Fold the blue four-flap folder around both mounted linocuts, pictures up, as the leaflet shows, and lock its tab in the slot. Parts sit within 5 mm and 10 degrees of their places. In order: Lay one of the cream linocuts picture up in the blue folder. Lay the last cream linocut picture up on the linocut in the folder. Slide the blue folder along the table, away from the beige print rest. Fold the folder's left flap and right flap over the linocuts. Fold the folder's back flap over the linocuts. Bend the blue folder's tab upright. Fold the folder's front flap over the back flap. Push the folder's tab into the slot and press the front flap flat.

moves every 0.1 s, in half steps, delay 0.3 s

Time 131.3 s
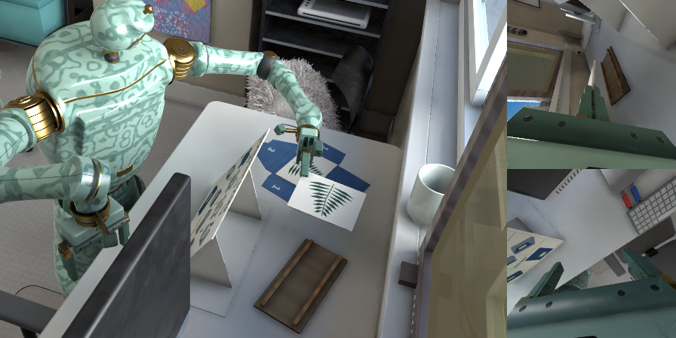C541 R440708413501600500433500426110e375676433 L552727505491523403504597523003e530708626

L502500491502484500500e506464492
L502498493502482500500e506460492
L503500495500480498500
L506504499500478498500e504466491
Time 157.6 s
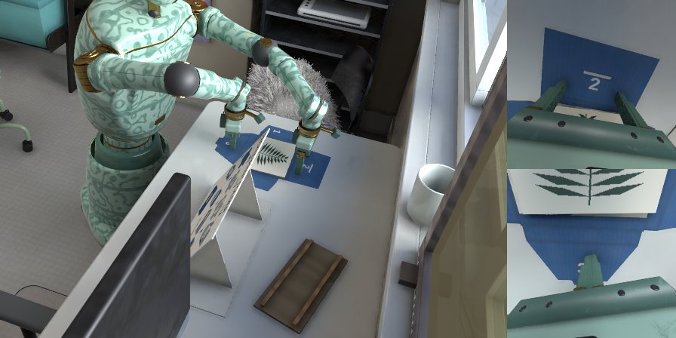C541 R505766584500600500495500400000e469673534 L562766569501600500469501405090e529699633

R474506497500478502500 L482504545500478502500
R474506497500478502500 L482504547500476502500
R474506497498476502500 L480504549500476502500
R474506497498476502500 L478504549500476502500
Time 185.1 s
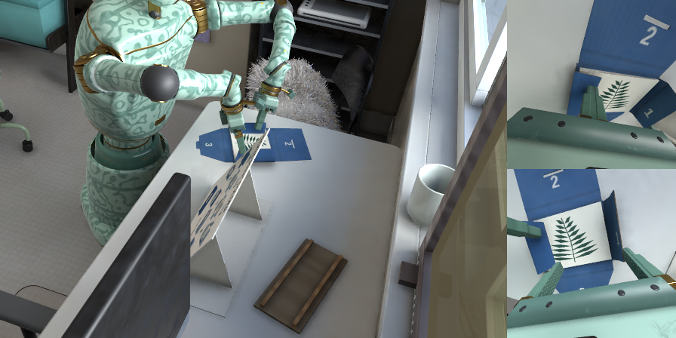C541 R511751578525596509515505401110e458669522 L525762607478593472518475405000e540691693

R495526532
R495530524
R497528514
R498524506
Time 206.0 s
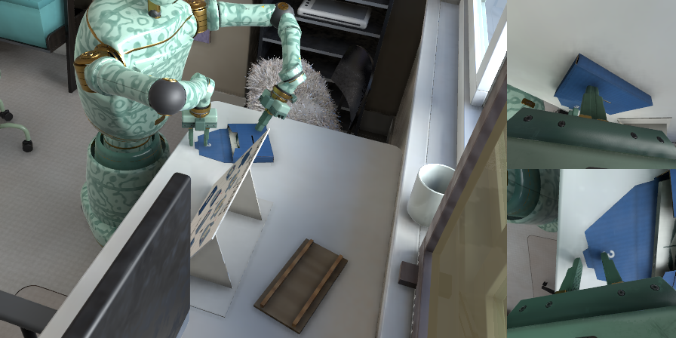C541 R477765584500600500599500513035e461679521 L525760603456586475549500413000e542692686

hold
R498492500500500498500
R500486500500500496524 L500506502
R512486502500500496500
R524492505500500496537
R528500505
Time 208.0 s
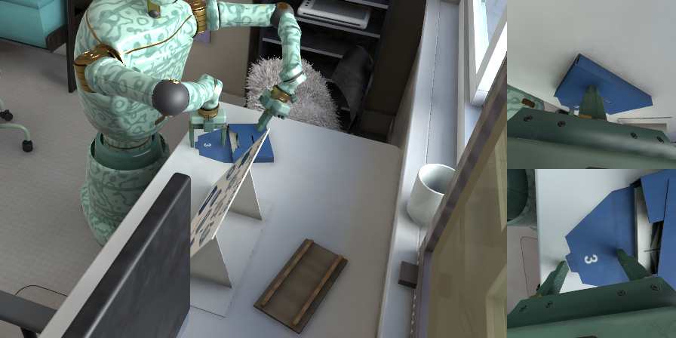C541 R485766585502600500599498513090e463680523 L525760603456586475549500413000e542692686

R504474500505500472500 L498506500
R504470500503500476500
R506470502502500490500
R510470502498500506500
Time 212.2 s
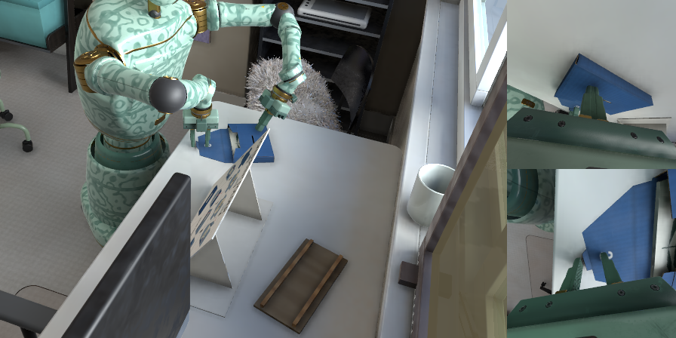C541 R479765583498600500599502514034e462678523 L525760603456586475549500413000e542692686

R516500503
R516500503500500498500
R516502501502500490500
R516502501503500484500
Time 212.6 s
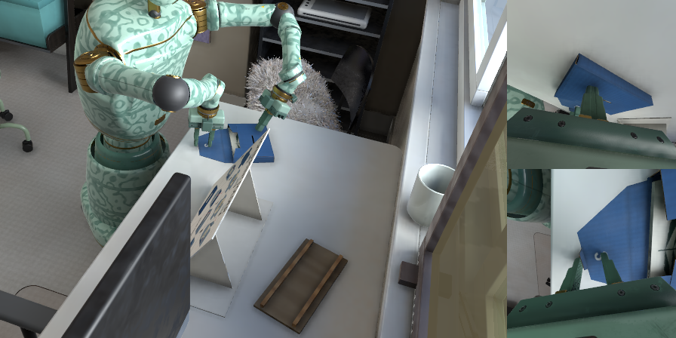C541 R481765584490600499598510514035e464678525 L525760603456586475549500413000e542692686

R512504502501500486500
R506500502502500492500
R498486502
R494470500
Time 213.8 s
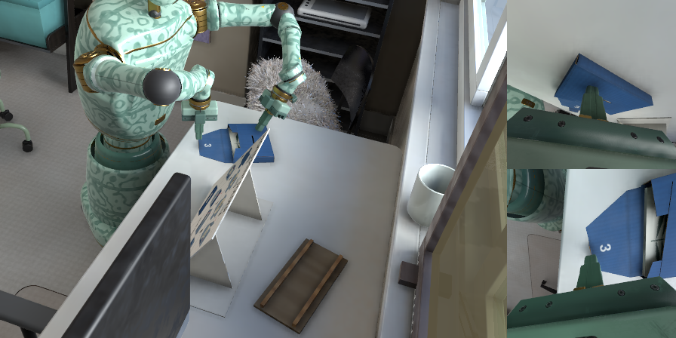C541 R474757583501600500599499515000e457672520 L525760603456586475549500413000e542692686

R512524502500500498500
R514508503
R510492504500500498500
R506478502
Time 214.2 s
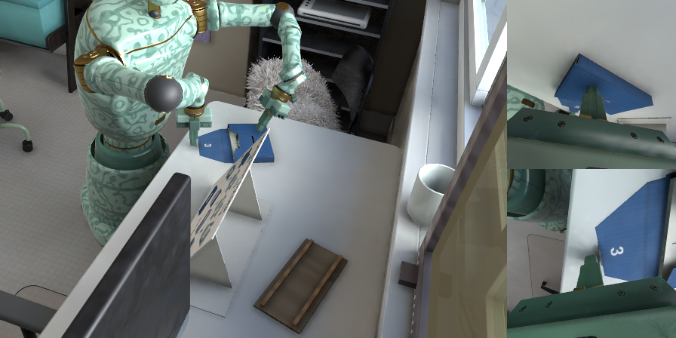C541 R474765583500600500599500515000e460677520 L525760603456586475549500413000e542692686

R510462502
R518448503500500498500
R528442505500500496500
R530446505
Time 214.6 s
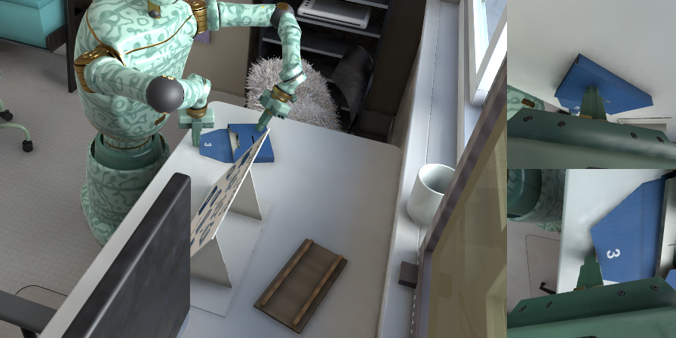C541 R475763583501600500599499515000e459674521 L525760603456586475549500413000e542692686

R504472500
R476502495502500500500
R464530493500500502500
R474546497500500504500
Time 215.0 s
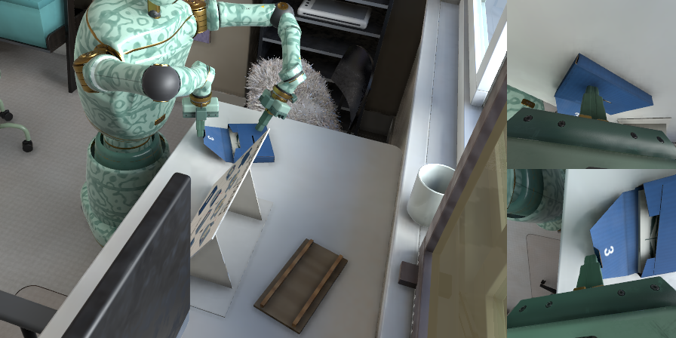C541 R480752584502600500599498515000e457667522 L525760603456587475549500413000e542692686

R488554500
R498548500
R500528500
R500510500
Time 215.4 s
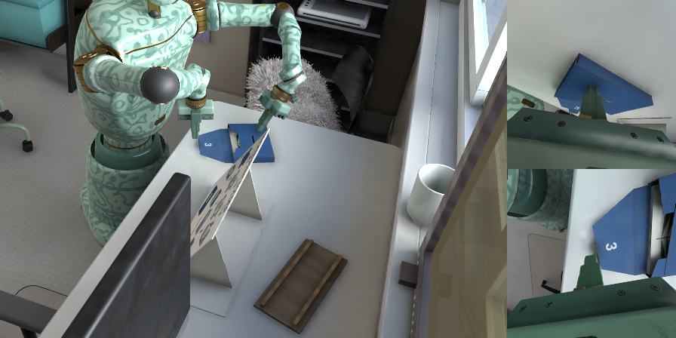C541 R474759583500600500599500515000e459673520 L525760603456586475549500413000e542692686

hold
hold
hold
hold
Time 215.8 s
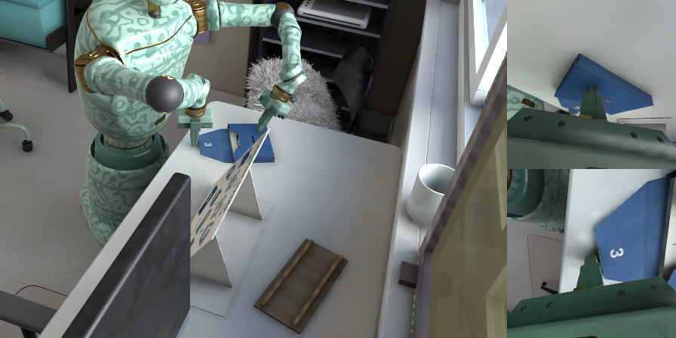C541 R474764583500600500599500515000e460676521 L525760603456586475549500413000e542692686

hold
hold
R502500500
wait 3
R496488500
R494476498
R496470498
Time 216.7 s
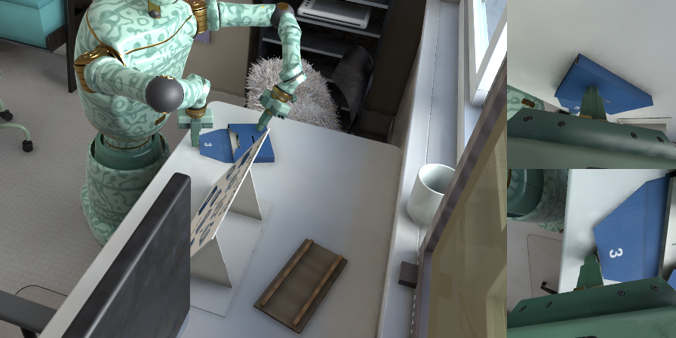C541 R474765583500600500599500515000e460676521 L525760603456586475549500413000e542692686

R506474502500500500540
R522482505500500496540
R536494507500500494540
R548506508500500494540
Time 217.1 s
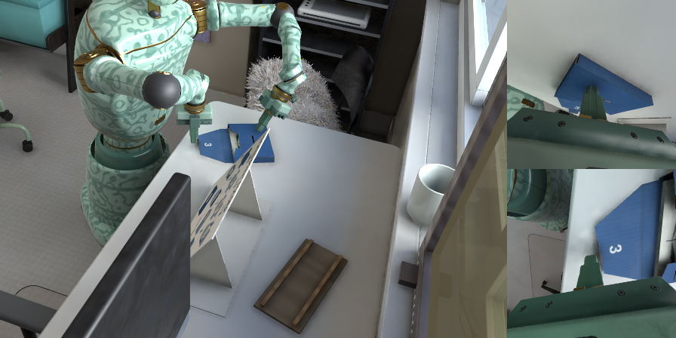C541 R474759583500600500599500515005e458672520 L525760603456586475549500413000e542692686

R554516508502500496540
R544526506502500498515
R530530505
R516526503
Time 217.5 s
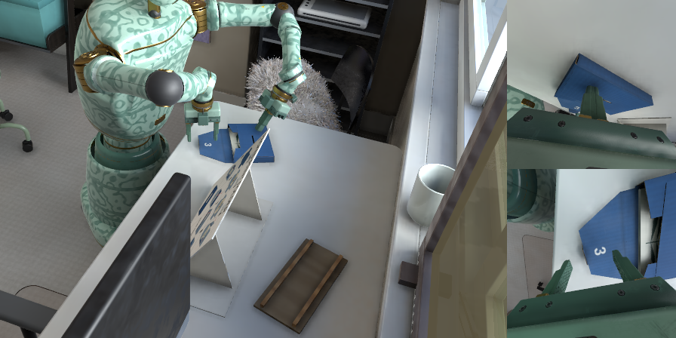C541 R483760584504600501599496515085e461674523 L525760603456586475549500413000e542692686

R508516502
R508506502
R508502502
R508500502500500498500
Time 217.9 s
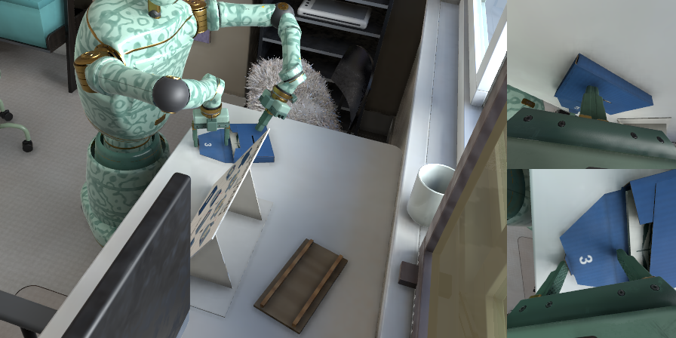C541 R488765585504600501599496515090e463679524 L525760603456586475549500413000e542692686

R506498502500500496500
R506488502501500486500
R506478500503500476500
R506468500505500472500
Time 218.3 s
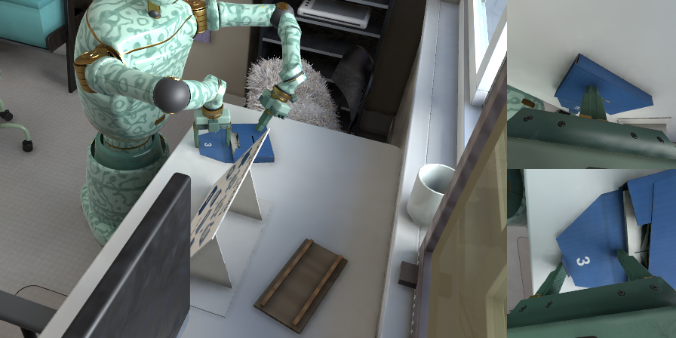C541 R489765585504600501599496515091e464679524 L525760603456586475549500413000e542692686

R508462502505500474500
R512456504503500482500
R518452503
R526452503
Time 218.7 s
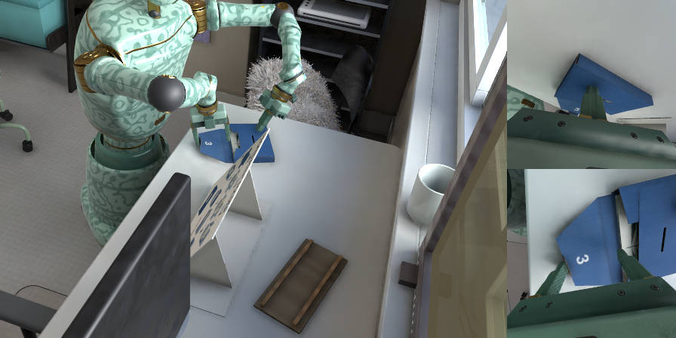C541 R490760585521598503597479514091e460675521 L525760603456587475549500413000e542692686

R530454505500500500500
R528462505500500504500
R518474503498500508500
R492492498497500514500
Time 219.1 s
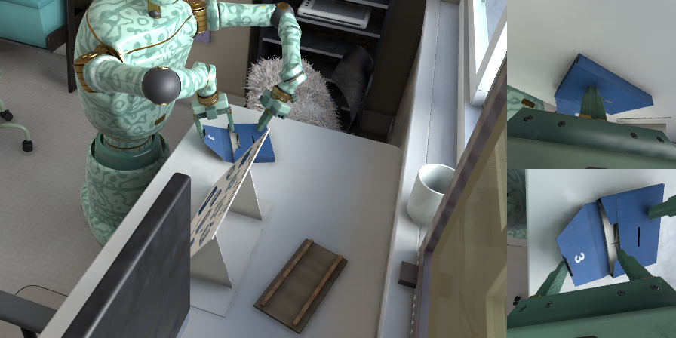C541 R494750586524597503596476514090e458669522 L525760603456587475549500413000e542692686

R464506495497500520500
R448514492497500520500
R442518490497500518460
R425518487499500516460
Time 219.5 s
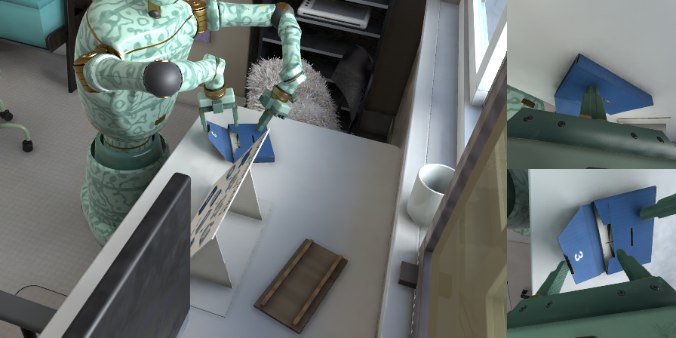C541 R493748585514599502598486515090e458667523 L525760603456586475549500413000e542692686

R413518487498500512460
R436520491498502508460
R468526495498500506464
R490538498
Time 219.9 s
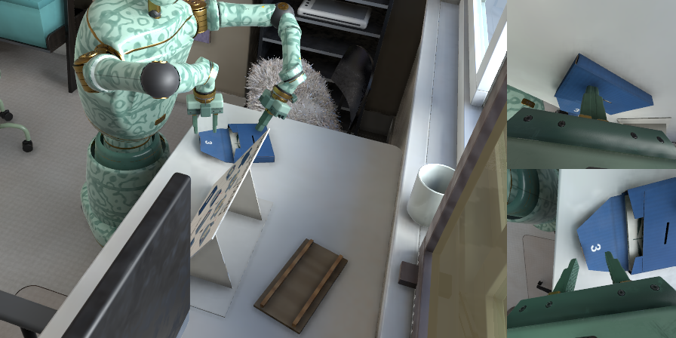C541 R478752583503600501599497515035e456667521 L525760603456586475549500413000e542692686

R498546500
R504544502
R504536502
R502522500
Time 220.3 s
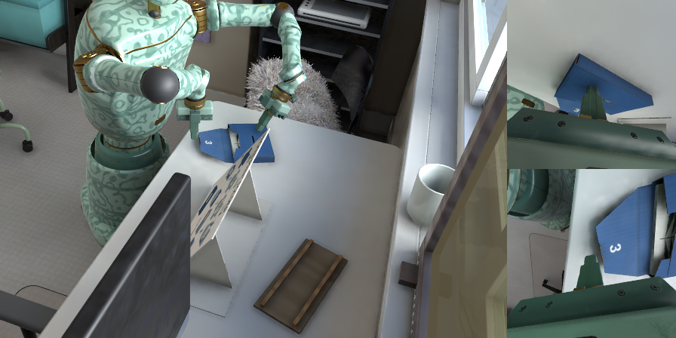C541 R474759583500600500599500515000e458672521 L525760603456586475549500413000e542692686

hold
R500500500
hold
hold
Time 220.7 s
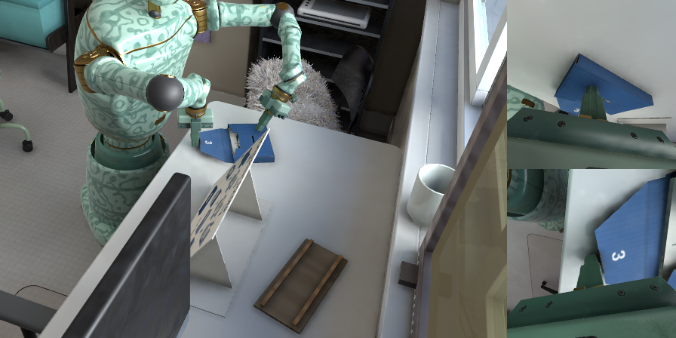C541 R474764583500600500599500515000e460676521 L525760603456586475549500413000e542692686

R506504502
R512506502
R514490501500500498500
R514468501502500496500
R522448503502500492500
R532440505502500490500
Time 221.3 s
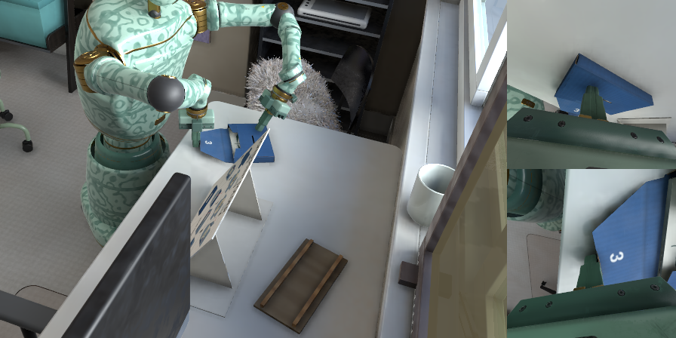C541 R476765583500600500599500515000e461676522 L525760603456586475549500413000e542692686

R540444506501500484500
R542454508503500480500
R548460508505500476500
R554466508505500476500
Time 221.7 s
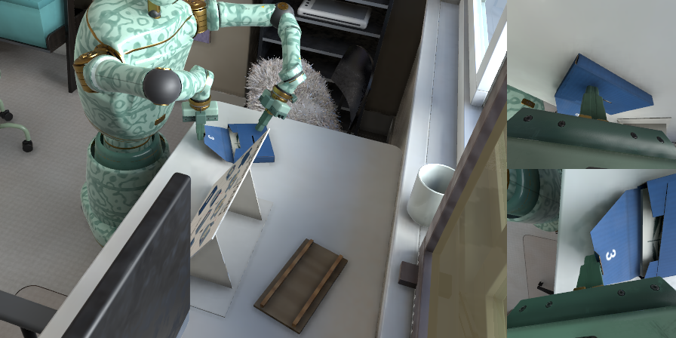C541 R481754584506600501599494515000e457668521 L525760603456586475549500413000e542692686

R556474510503500474500
R556482510503500474500
R550494508505500474500
R542502506505500476500
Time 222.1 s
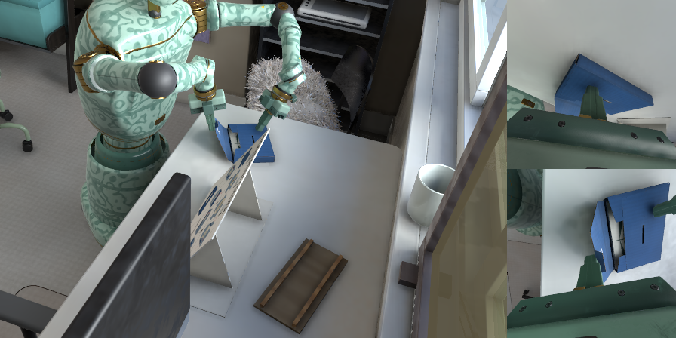C541 R491746585522597504596477514000e456666521 L525760603456586475549500413000e542692686

R526504505503500484500
hold
hold
hold
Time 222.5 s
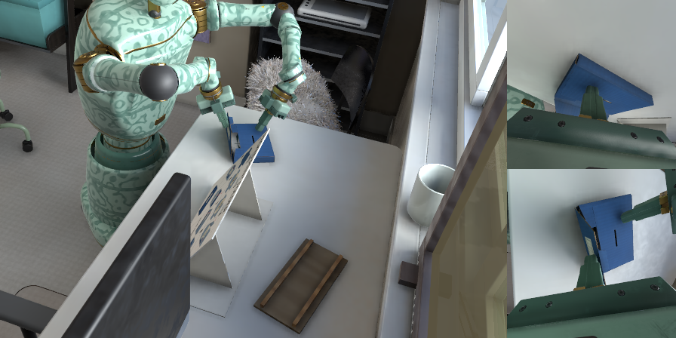C541 R501745587539592506591461513000e457669521 L525760603456586475549500413000e542692686

hold
R510516502500500492520
R518534503501500486540
R514548501503500484535
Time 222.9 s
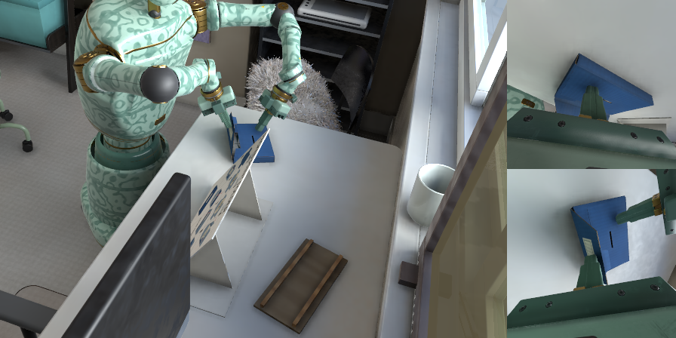C541 R502745587540591506590459513000e457669521 L525760603456586475549500413000e542692686

R504554500503500484515
R496552500502500488500
R494542500502500492500
R504522502500500498500
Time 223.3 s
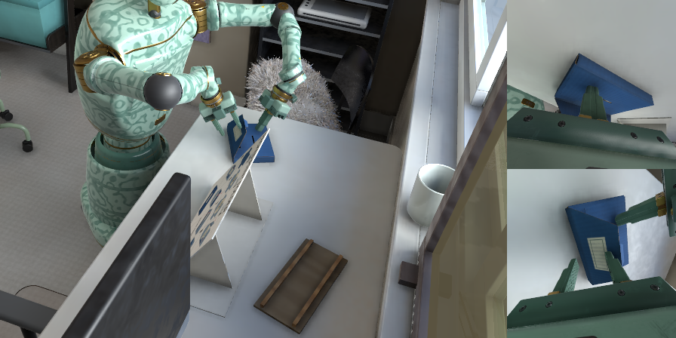C541 R504753587549587507586451513055e460679519 L525760603456586475549500413000e542692686

R516504501498500506500
R522494503497500514500
R520492503497500518500
R518494503497500520500
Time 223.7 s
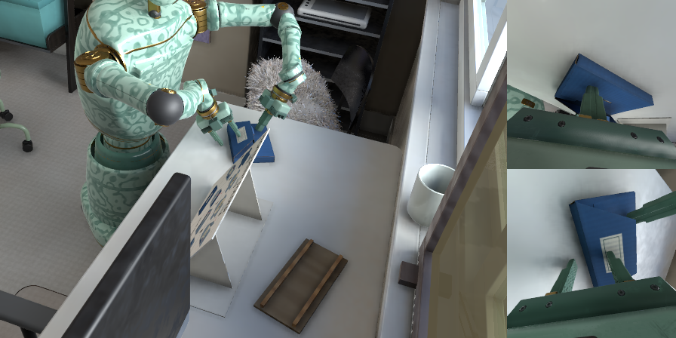C541 R505760587552585507584448512055e461684520 L525760603456586475549500413000e542692686

R516498503499500520500
R510500502499500514500
hold
hold
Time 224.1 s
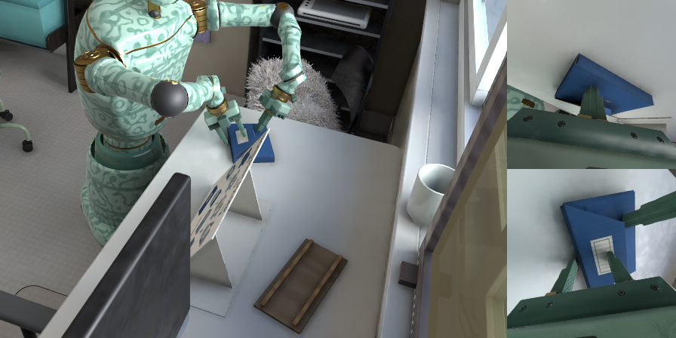C541 R509759588541591506590459513055e463679524 L525760603456586475549500413000e542692686

hold
R498502500500500504500
R496502500498500508500
R496504500499500514500e507488514
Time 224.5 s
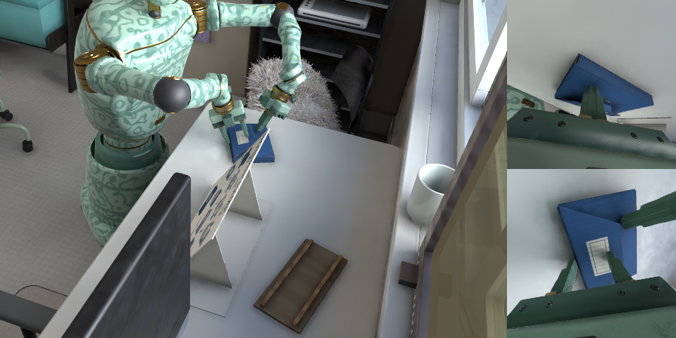C541 R509759588537593505592462514055e464679525 L525760603456586475549500413000e542692686

R496504500499500516500
R498502498498500510500
hold
R500500500
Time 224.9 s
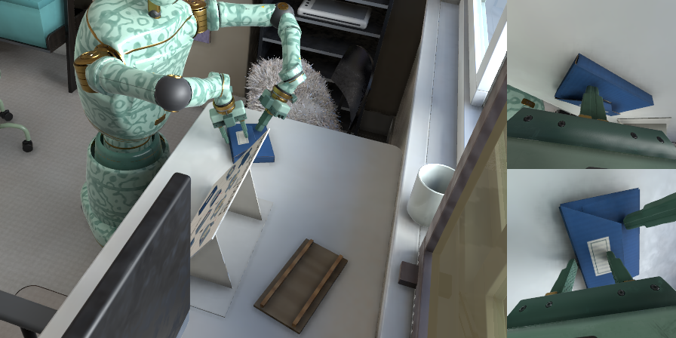C541 R509759588530595505594469514055e465677527 L525760603456586475549500413000e542692686

hold
hold
R496496500502500492500 L498502502
R494494498503500482500 L500500502
R492492498503500478500 L500498502
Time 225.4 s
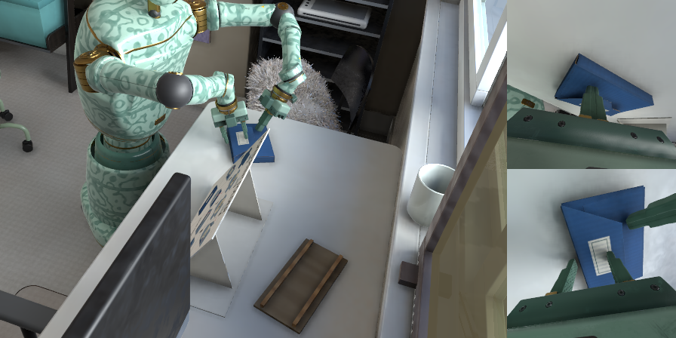C541 R509760588528596504595472514055e465677527 L525760603456586475549500413000e542692686

R492492500501500482500 L502496500
R494494500502500490500 L502496500
L502498500
R500504500498500508500 L500502502
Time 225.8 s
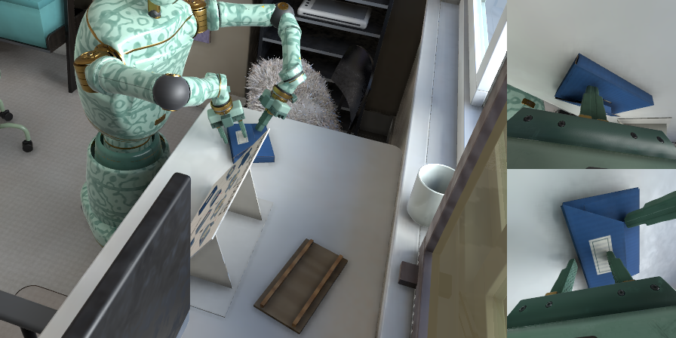C541 R508758587539592506591461513055e463677524 L525760603456586475549500413000e542691686

R502508502497500516500 L500506502
R502510502497500520500 L500508502
R500508500497500520500 L500506500
R500504500499500514500
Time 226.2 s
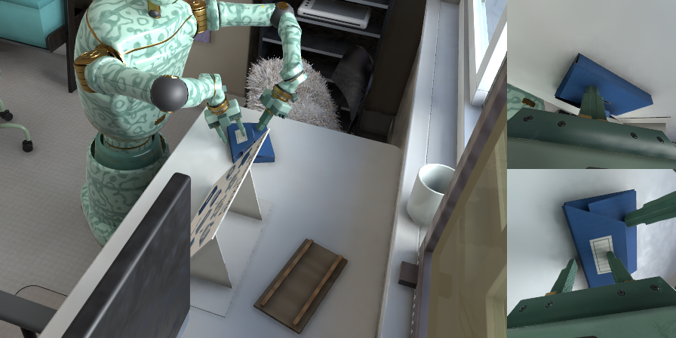C541 R507758587538592505591461514055e463677525 L526760603456586475549500413000e542692686

hold
hold
L500502500
L500500500
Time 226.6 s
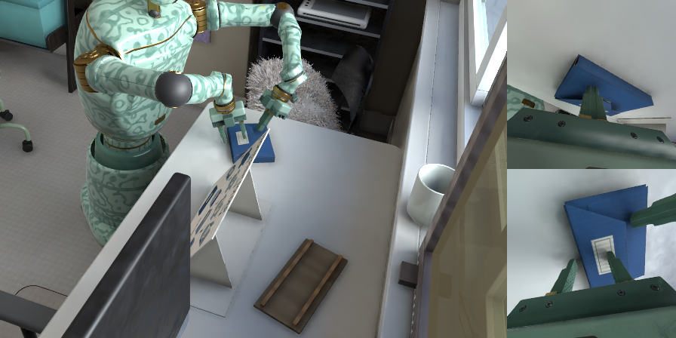C541 R507759587527596504595472514055e465676527 L526760603456586475549500413000e542692686

L502498500
L504496502
L504496502
R498500500500500502500 L504500500
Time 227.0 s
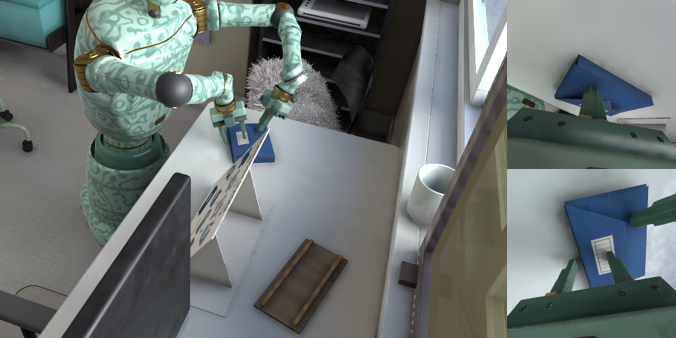C541 R507760587527596504595472514055e465676527 L526760603456586476549500413000e542692686

R498502500498500504500 L502502500
R500502500498500506500 L502504500
R500502502498500508500 L500506500
R500502502500500508500 L500506500
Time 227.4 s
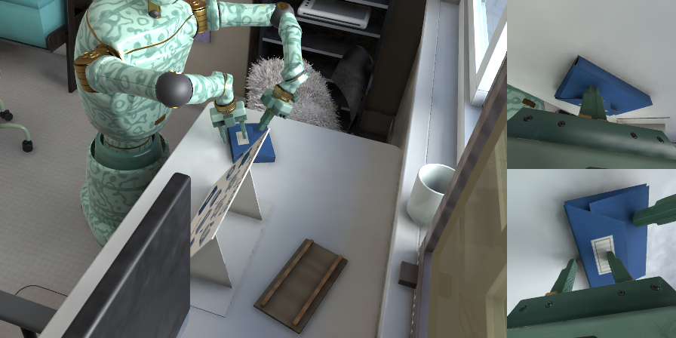C541 R507759587526596504595473514055e465676527 L527760603456586476549500413000e542692686

hold
R500502500500500502500
hold
hold
